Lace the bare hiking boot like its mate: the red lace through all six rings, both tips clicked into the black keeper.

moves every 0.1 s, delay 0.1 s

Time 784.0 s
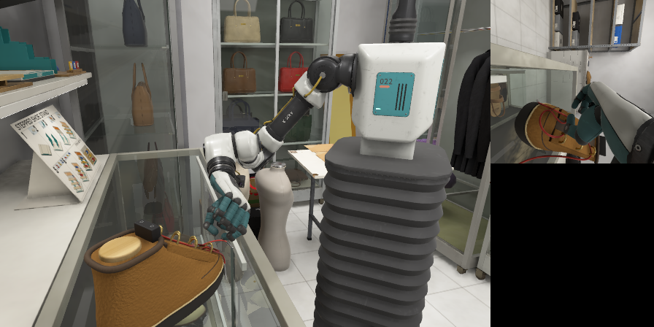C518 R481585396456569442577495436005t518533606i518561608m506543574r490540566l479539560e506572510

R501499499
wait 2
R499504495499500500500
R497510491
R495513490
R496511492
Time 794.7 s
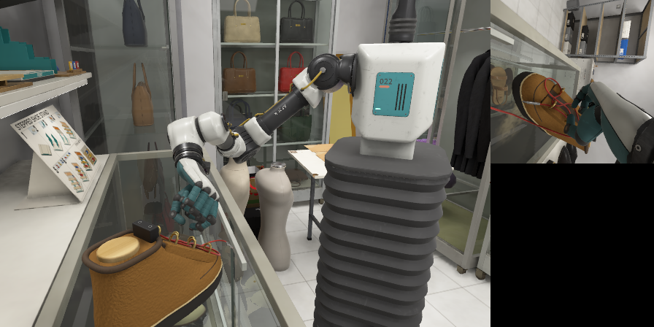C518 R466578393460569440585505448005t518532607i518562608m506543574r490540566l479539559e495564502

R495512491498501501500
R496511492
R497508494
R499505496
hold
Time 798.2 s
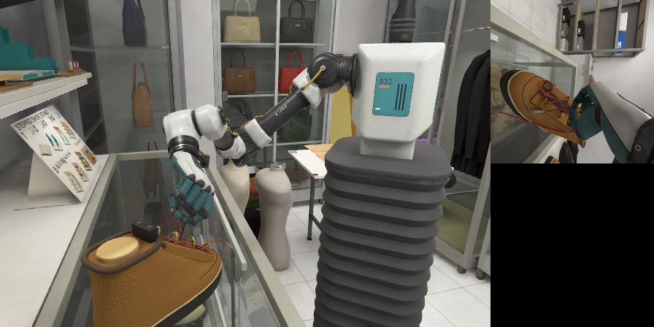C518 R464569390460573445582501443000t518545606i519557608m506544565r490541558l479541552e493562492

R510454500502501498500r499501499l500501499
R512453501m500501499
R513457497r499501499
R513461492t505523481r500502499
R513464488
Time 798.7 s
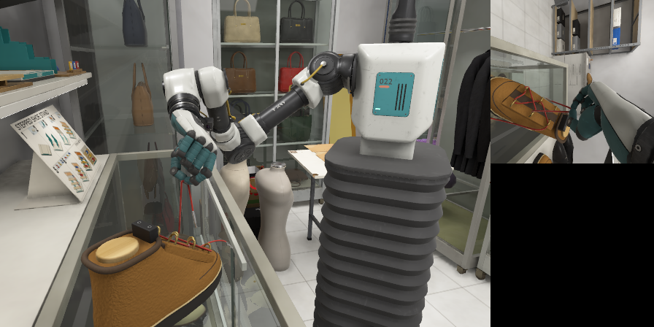C518 R468548388462576447581500441000t518545606i519556608m506545563r490542556l478542551e490557482

R509466486
R505468483
R498472482
R492474481
R489477482500500500500
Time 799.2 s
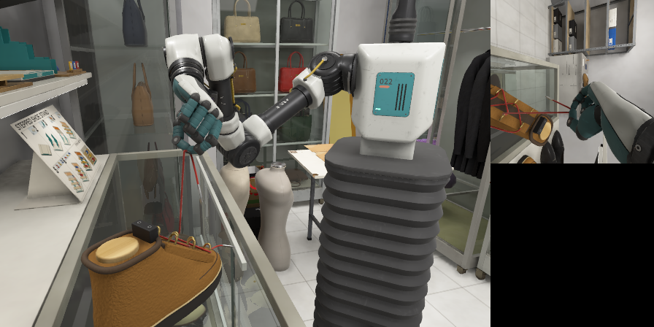C518 R469533380462576447581500442000t518545606i519556608m506545563r490543556l478542551e493552462

R488477481
R488478482
R489478483
R493484488
R498491494
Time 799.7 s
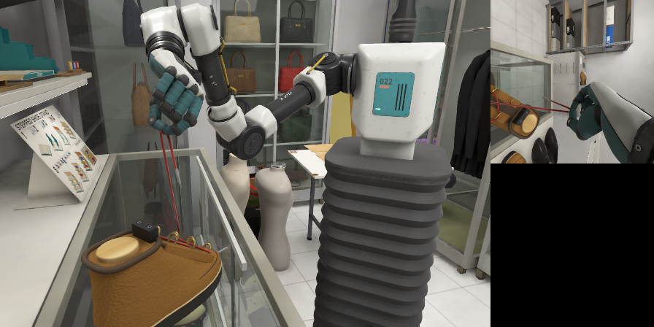C518 R462523370462576447581500442000t518545606i519556608m506545563r490543556l478542551e495541448

hold
hold
hold
R502498501
hold
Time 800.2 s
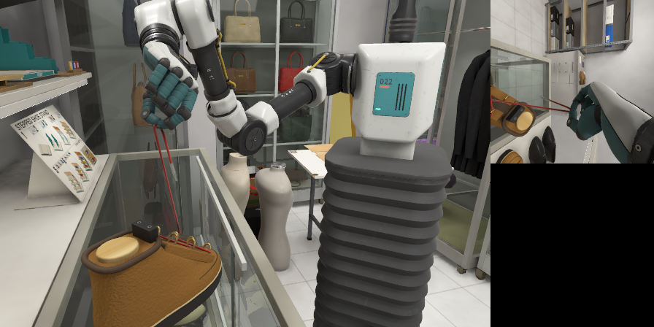C518 R462522370462576447581500442000t518545606i519556608m506545563r490543556l478542551e495541447

hold
R502498502
hold
R502498501
hold
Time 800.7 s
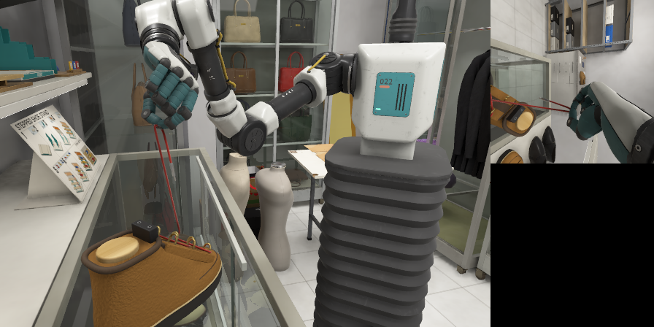C518 R462522370462576447581500442000t518545606i519556608m506545563r490543556l478542551e495541448

hold
hold
hold
hold
hold
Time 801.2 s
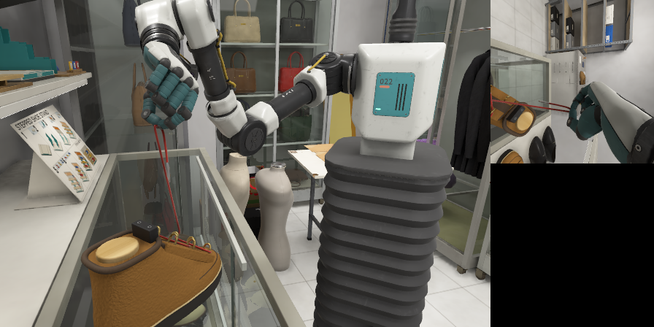C518 R462522370462576447581500442000t518545606i519556608m506545563r490543556l478542551e495541448

hold
hold
R500508502
R498518503
R497525504
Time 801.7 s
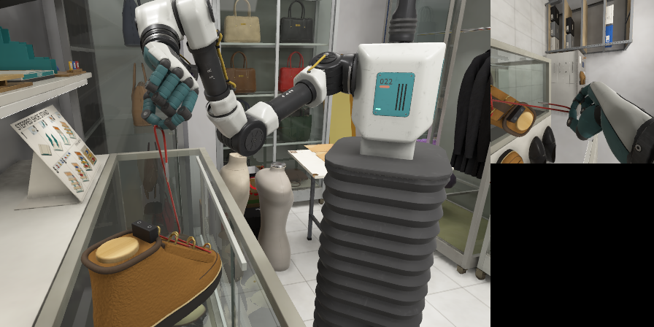C518 R462525370462576447581500442000t518545606i519556608m506545563r490543556l478542551e495543450

R498526503
R500526502500499500500
R502526501
R502524500
R502521500
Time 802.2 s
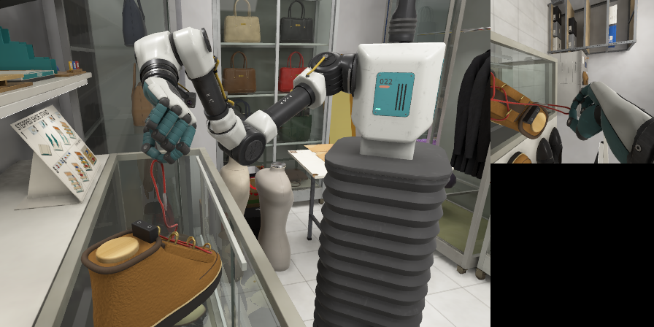C518 R461540371463576447582500442000t518545606i519556608m506545563r490543556l478542551e496551456

R501513501
hold
hold
hold
R502498500
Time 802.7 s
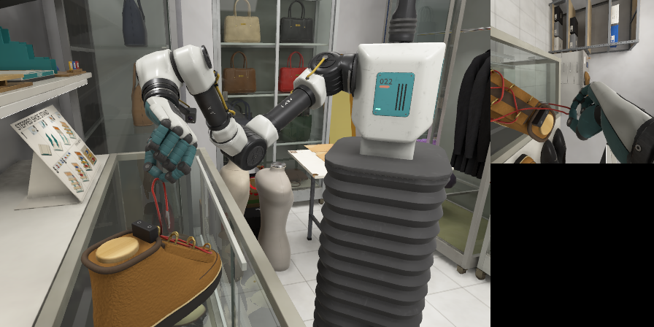C518 R461544371463576447582500442000t518545606i519556608m506545563r490543556l478542551e496553458

hold
hold
hold
hold
R503506500
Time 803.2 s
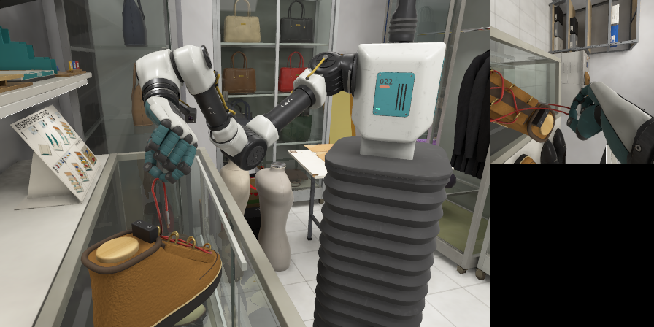C518 R461544371463576447582500442000t518545606i519556608m506545563r490543556l478542551e496553458

R503514500
R503517500
R502515500500500501500
R502514501
R502512501
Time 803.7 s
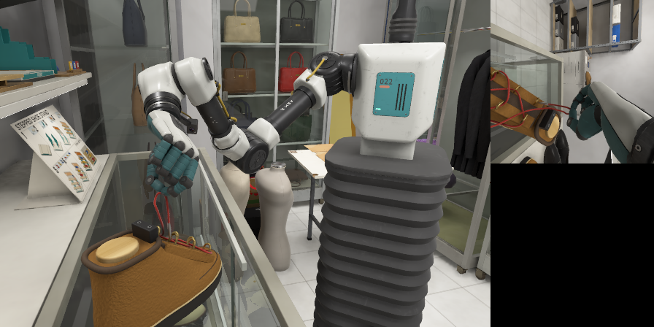C518 R461551371462576447582500442000t518545606i519556608m506545563r490543556l478542551e498557460

R502511501
R502511500
R502513500
R503514501
R505515502
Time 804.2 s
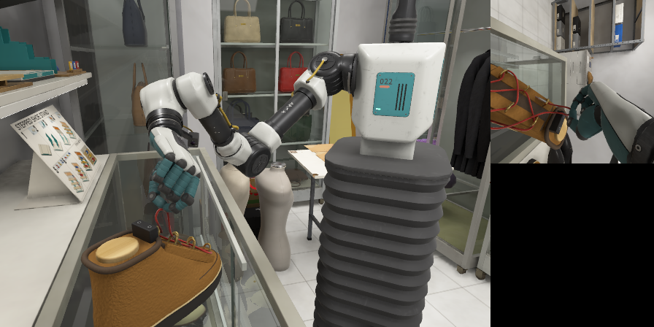C518 R461560371462576447582501442000t518545606i519556608m506545563r490543556l478542551e499560463

R506514502
R505514502499500501500
R504514500498500502500
R503513499495500503500
R502512498494500504500i505478483
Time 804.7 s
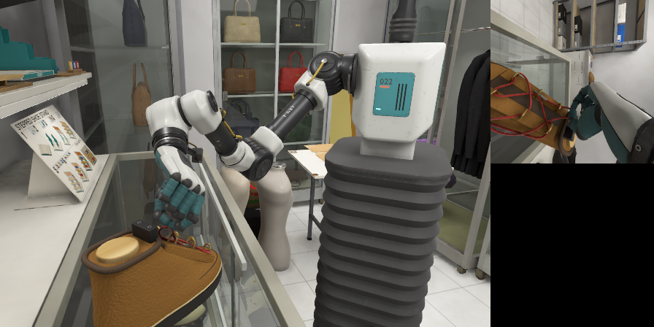C518 R463568371460573445582500442000t518545606i519556608m506545563r490543556l478542551e502565467

R501507499t503516487i503483488m500500502r500499502l500499501
R501501499498500501500t501501496i501495496m500500506r500499504l501499503
Rt500490500i499504500m500497509r500497507l501497506
Rt500488500i499505500m500499508r500498507l501498507
R502498501t500489501i499507501m500499504r500499505
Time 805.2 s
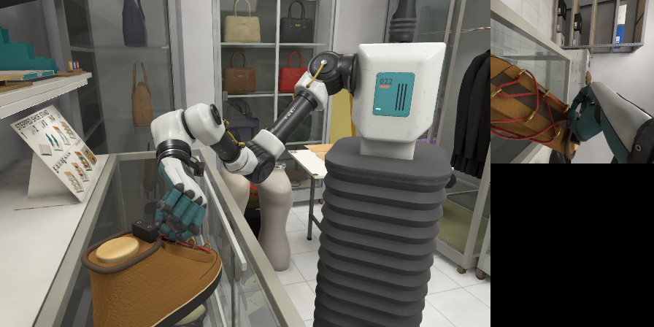C518 R463570370459570442582500442000t518540606i519557607m506543570r490541562l479539556e503567469

Rt500495500i500503500m500500502
Rt500499500m500501502r500500502l500500501
R502497501i500499500
R504492504
R506487507
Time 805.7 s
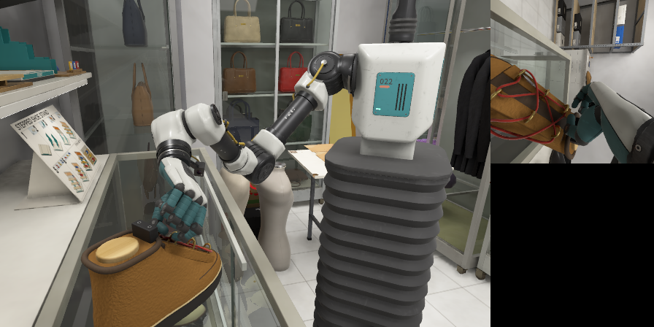C518 R463569371459570442582500442005t518532606i518561608m506544574r490540566l479539559e503567469

R509491511499502500500
R511498514498504499500
R512505515497505498500
R511506514497505498500
R508505508
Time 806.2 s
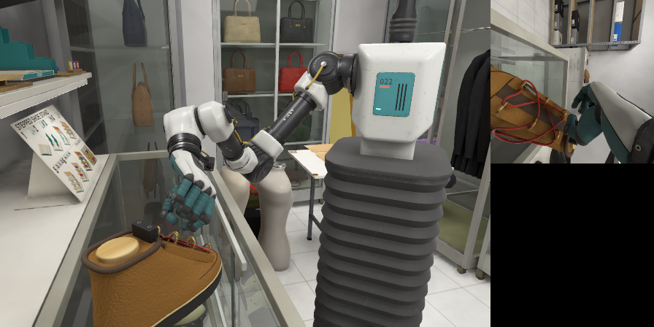C518 R467568377457569442578497438005t518532606i518561608m506544575r490540566l479539559e503570480

R504501503
hold
hold
hold
hold
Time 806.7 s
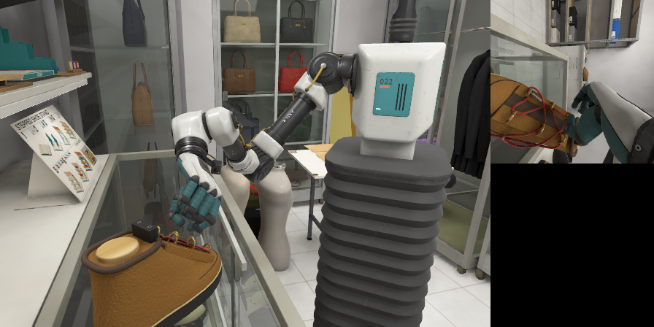C518 R468569378456569442577496437005t518532606i518561608m506544575r490540566l479539559e503571481

R500498500
hold
hold
hold
R499504496499500500500
R497510493498500500500
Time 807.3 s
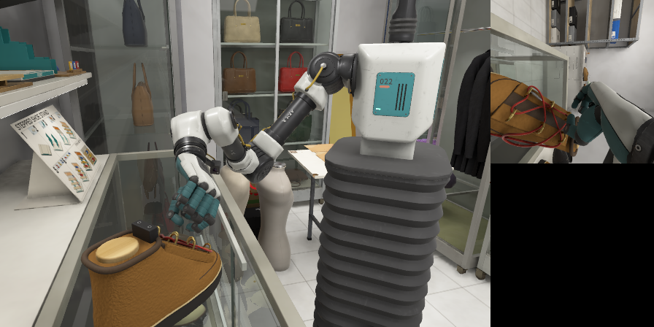C518 R467570377456569442577495437005t518532606i518561608m506544575r490540566l479539559e503571480

R497512492498500501500
R497510493
R498507495
R499504497
hold
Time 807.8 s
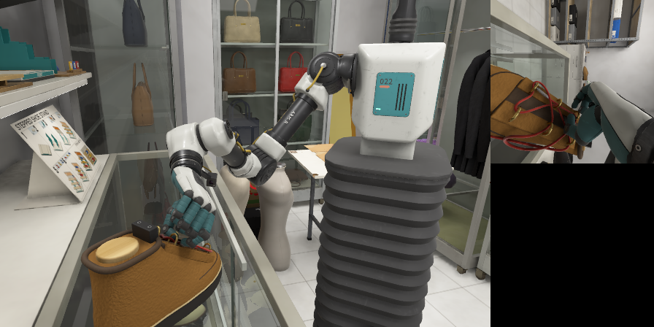C518 R465575374456567441577495437005t518532606i518561607m506544575r490540566l479539559e505572478

R501500500
Rt500501500
hold
Ri499501501
Rt500502500i500499501
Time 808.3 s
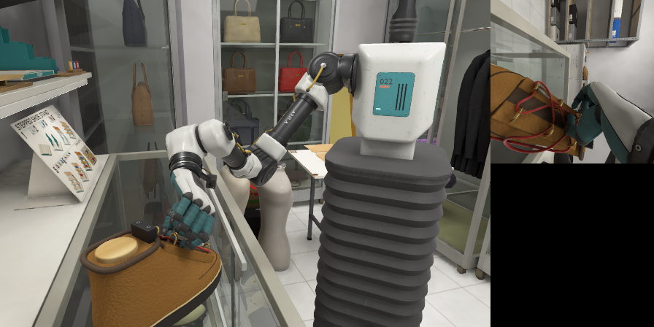C518 R465576374456567441577495437004t518533606i518561607m506544575r490540566l479539559e505572478

Rt500504500i501496500
Ri501495500
Rt500503500i500500499
hold
hold
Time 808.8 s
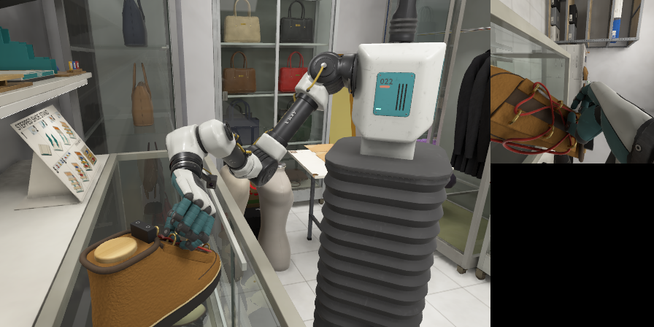C518 R466576374456567441577495437000t518537606i519559608m506544575r490540566l479539559e506572478

Rt500501500
hold
hold
Rt500501500
Rt500503500
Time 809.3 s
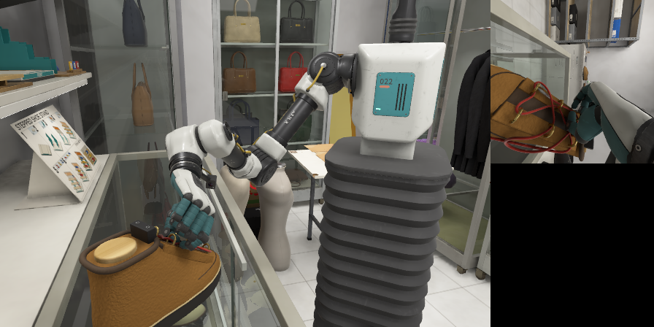C518 R465576374456567441577495437000t518539606i518560607m506544575r490540566l479539559e506572478

hold
hold
Rt500502501
Rt500502501
Rt500502500
Rt500503500
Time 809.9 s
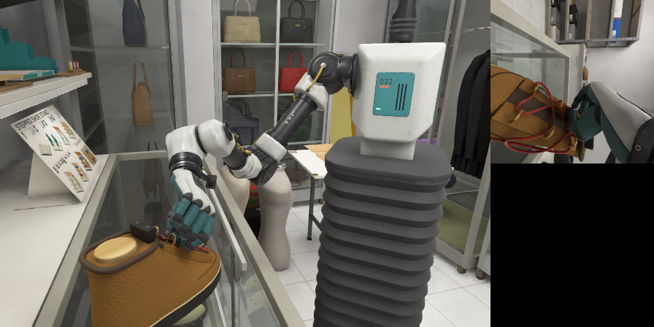C518 R465576374456567441577495437000t518543606i518560607m506544575r490540566l479539559e506572478

Rt500504500
hold
Rt501504497i501494498m500500499r500500499
Rt502510492i502487494m500500497r500500497l500500498
Rl501500497
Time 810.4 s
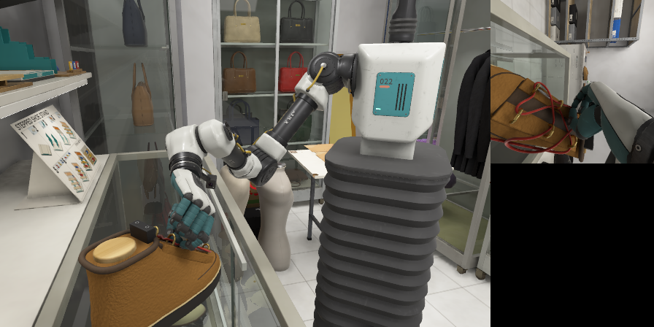C518 R465576374456567441577495437000t518546606i518560607m506544574r490540566l479539559e506572478

Rt502509494i502490495m500500497r500500497
R502495503t501506496i501493497m500500497r500500497l501501497
R504490506t500503498i500497499m500500497r500500497
R506484508501499499500i501496499m500500497r500501498l500501499
R508479508502499499500i501496498
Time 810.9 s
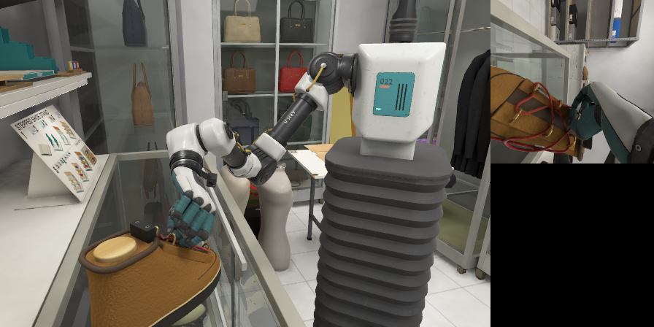C518 R466573376456568441578495437000t518545606i518559608m506544569r490540561l479540555e504572480

R502473502505497499500t501505497i501495498
R496469493508495499500i501494497
R494463491508495498500t501506496
R496459495506496498500t501507496i501493497
R497455500t501507495
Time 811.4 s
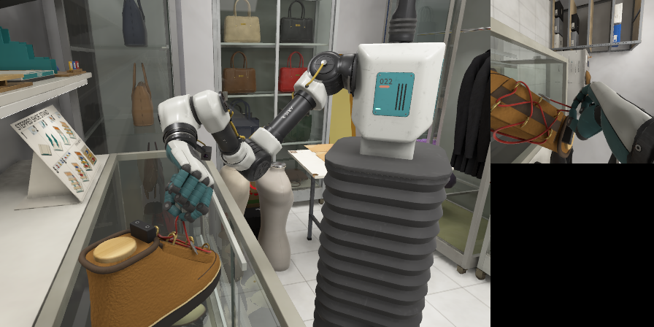C518 R465557374462575445581499442000t518545606i518559608m506544568r490541560l479540555e499562468

R499455503502500500500t501508495i501492496l500500499
R502461503501500500500t501509494
R504468499i502491495
R505475495t502510494r500501499
R506479493t502511493i502490495m500500499
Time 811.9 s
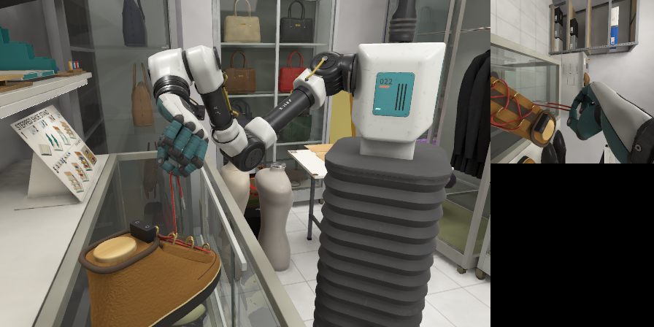C518 R465541375463576446582500443000t518545606i518558607m506544568r490541560l479540554e495553459

R506485495i502489494
Rt502512492
Ri502488494
Rt502513491i502488493
Ri502487493l500501499
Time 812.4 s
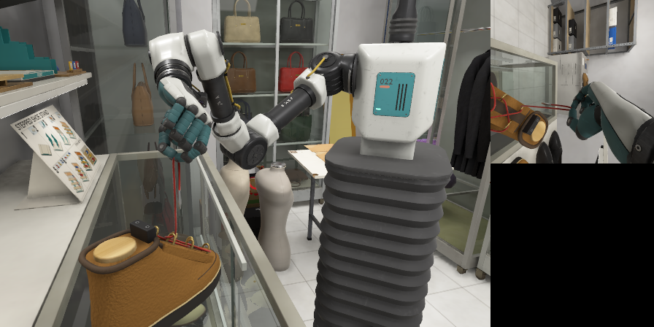C518 R466536373463576447582500443000t518545606i519558608m506544567r490542560l479540554e496552456

Rt502514490i502486492m500500499r499500499
R502498500
Rt502515489i502485491
Rt503516489
Rt503516488i503484490
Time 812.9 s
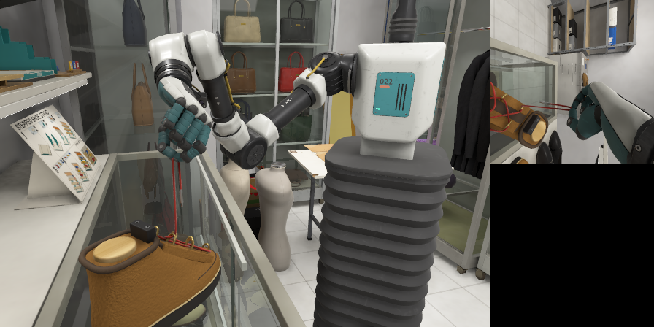C518 R466536373463576447582500443000t518545606i518558608m506544566r490542559l478541553e496552456

Rt503517488
Rt503517487
Rt503518487i503483489r500501499
Rt503518486i503482488m500500499
Rt503519485l500500499
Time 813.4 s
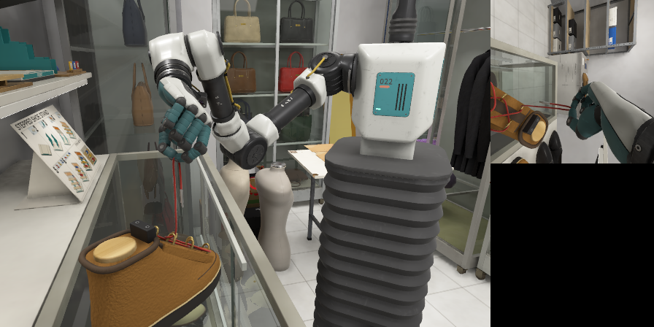C518 R466536373463576446582500442000t518546606i518558608m506544565r490542558l478541553e496552456

R505501500500503498500i504481488r500500499
R514507497501509493500t504520484i504481487
R524513494502516488500i504480487m500501499
R530517492502521485500t504521483i504480486
R532520493502522484500i504479486
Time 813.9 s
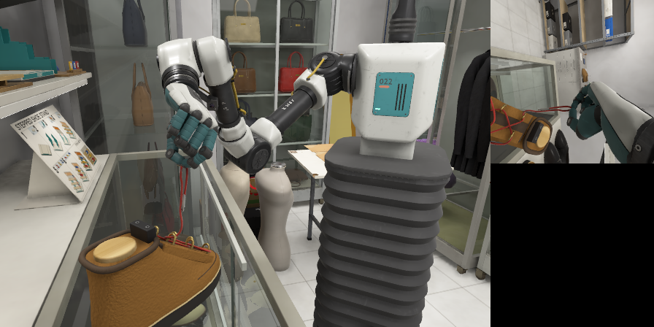C518 R472541372464581454571492430000t518546606i519558608m506545564r490542557l478541552e503559454

R532525495503522484500t504522482i504479485r500501499l501500499
R530528497505520485500m500500499
R526531501507516487500t505523481i505478484l500501499
R522533504508512490500r500500499
R519534506508509492500
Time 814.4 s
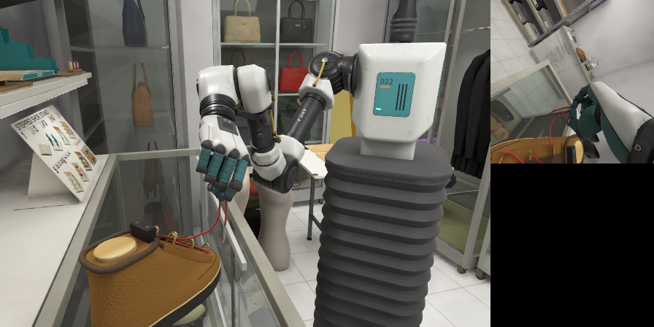C518 R488557371475593474539485409000t518546606i518558608m507545563r490543556l478542551e521570450

R518534507508507493500
R517534508508506493500
R517535508509506493500
R517534507509507493500
R516532506508506494500
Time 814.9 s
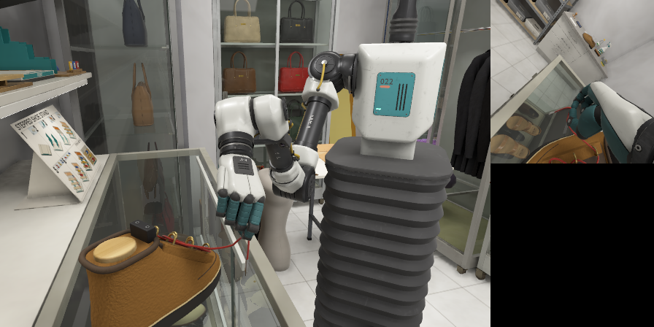C518 R496576375485598491526495403000t518546606i518558608m507545563r490543556l478542551e532577452

R513527505506505495500
R508521503504503497500
R502515502
R497512500501500499500
R492511498
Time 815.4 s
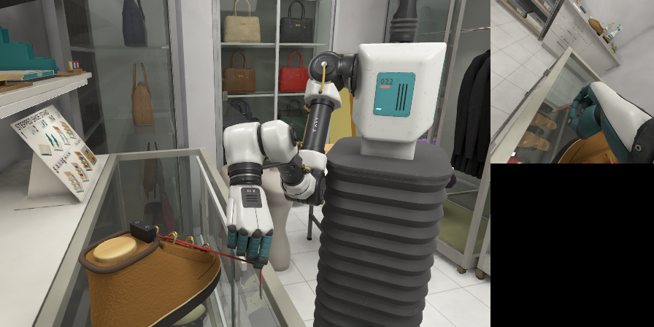C518 R499587377490599498521500402000t518546606i518558608m507545563r490543556l478542551e536579455

R487510496
R485509495
R484509495
R485510495
R485511495
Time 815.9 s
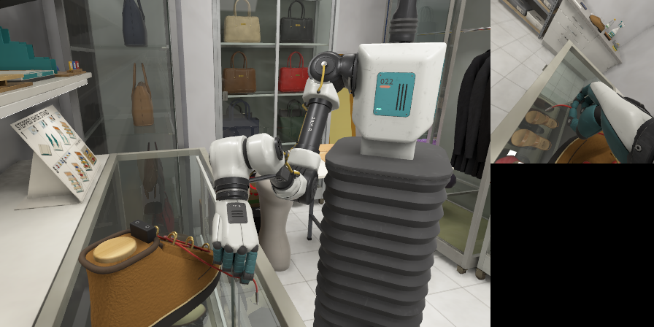C518 R491594374490600498521500402000t518546606i518558608m507545563r490543556l478542551e530578456

R486512494
R488512493
R493511490
R497510488
R500509486
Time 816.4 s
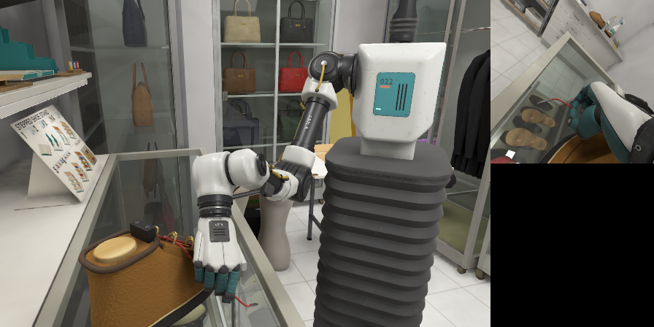C518 R485600370491600498521500402000t518546606i518558608m507545563r490543556l478542551e527575454

R500508489t505521482i505479485
R501503494t502511490i503486491m500499504r500498502l501498502
Rt501496498i501497498m500498508r500498506l501497504
Rt500488500i500503500m500500507l501498507
Rt499487501i499504501m500500506r500499504
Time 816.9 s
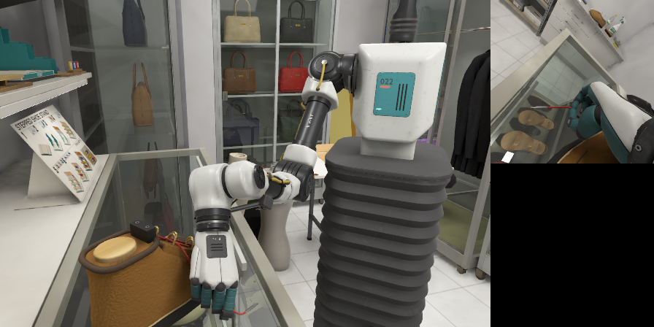C518 R485603367490600498521500402000t518541605i519557607m507543570r490541561l478539555e528574452

Rt499489501i499505501m500500502r500500502l500500504
Rt500496500i500502500m500500502r500500502
Rt500501500m500500502r500500502
R502494500t500502500i500499500r500500502
R502485501r500500502
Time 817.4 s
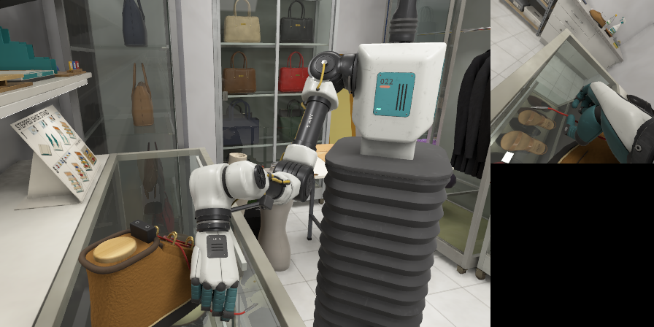C518 R485602367490600498521500402005t517533606i518562608m507544574r490540564l478539559e528574452

R502478504500502501500
R502481512500507500500
R502487516500509500500
R501494511
hold
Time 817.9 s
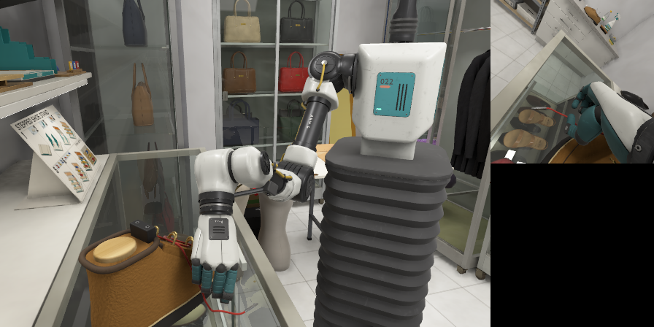C518 R486595371490599499512500401004t517533606i518561608m507543574r490540566l478539559e529576454

R501499500
hold
hold
hold
hold
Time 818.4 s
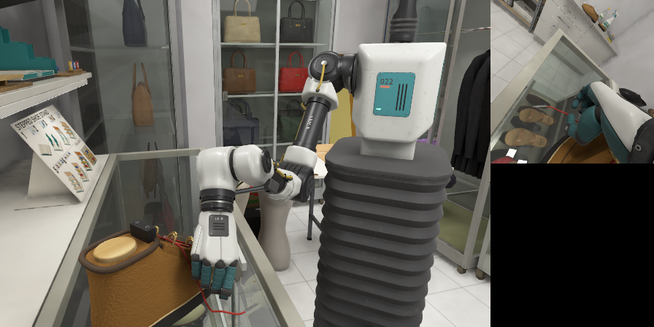C518 R485596371490599499512500401004t517533606i518561608m507543574r490540566l478539559e529576454

hold
R502499501500499500500
R506502501500493499500
R510506501501487498500
R512508501501483497500
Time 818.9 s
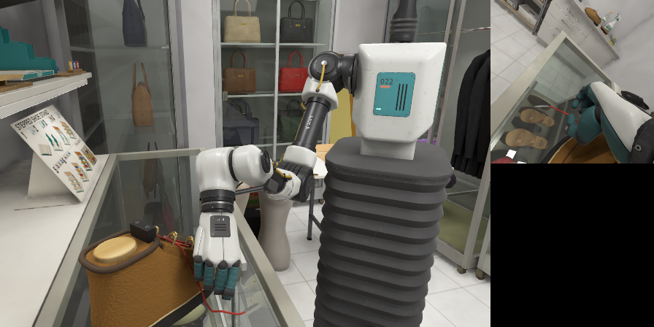C518 R488598371492600499524501403004t517533606i518561608m507543574r490540566l478539559e528576455

R512508501501483497500
R512508501501483497500
R513508501501482497500
R513507501501482497500
R512507501501483497500
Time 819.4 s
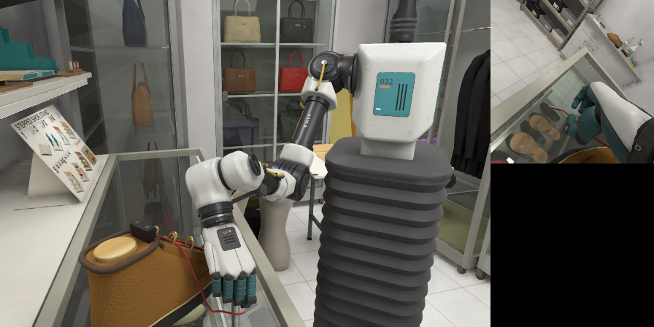C518 R493602372497600499550501414004t517533606i518561608m507543574r490540566l478539559e525574453

R511509501501484498500
R509510501501487498500
R507511501501492499500
R504510501
R502506501
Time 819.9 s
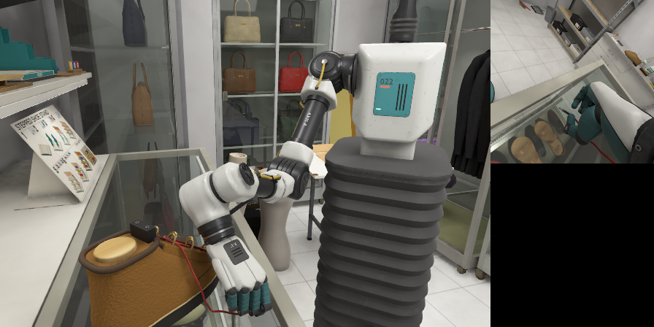C518 R497608372500600500566500425004t517533606i518561608m507543574r490540566l478539559e525572451

hold
hold
hold
R501501500
R501503500t500504500i500495500
R501503501500500499500
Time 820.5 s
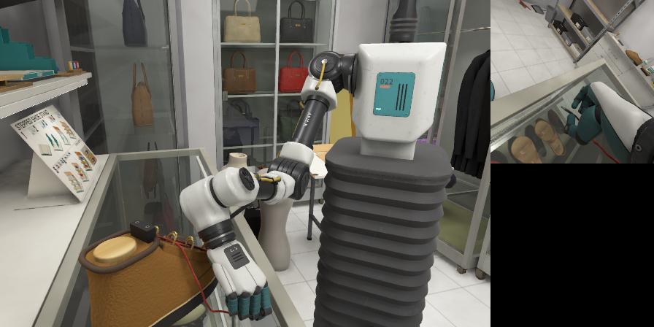C518 R497610372500600500566500424003t517534606i518560608m507543574r490540566l478539559e525572451

Ri501495500
R501500501500500500500t500502500i500495500
hold
Rt500502500i500496500
Rt501502498i501497498
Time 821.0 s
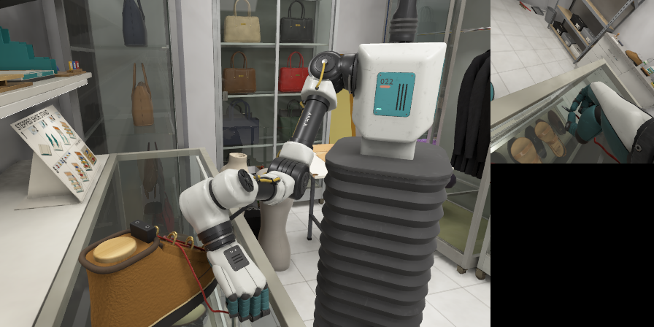C518 R497610372501600500566499425000t517537607i519554608m507543574r490540566l478539559e525572451

Rm500500499r500500499l501500499
Rt501503498i501496498m500500498r500500498
Rt500503499l501500498
Rt500504499m500500498
Rt500504498r500500499
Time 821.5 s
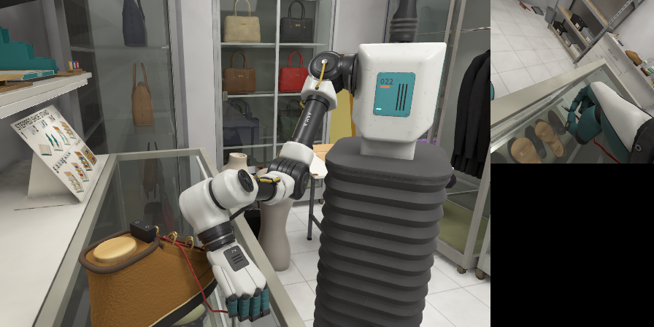C518 R497610372501600500566500425000t518537606i519553607m507544572r490540564l479539557e525572451

Rt500505498i501495498m500500498r500500499
hold
R501497501t500506497i501494497r500501499l500501499
R501493501
R501485501t501508496i501492495m500500499r500501499
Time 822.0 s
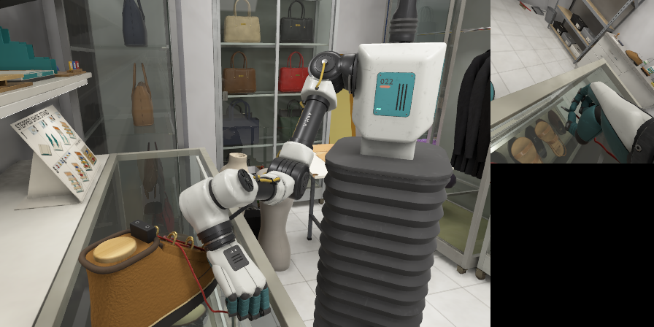C518 R497609372501600500566500425000t518537606i520553608m507544570r490541563l479540556e524572451

R501476501
R501466500499500501500
R500458498t502510495i498491495m500500499r500500499l500500499
R496450493498501504500
R491445487497503508500t503511494i499490494r500500498
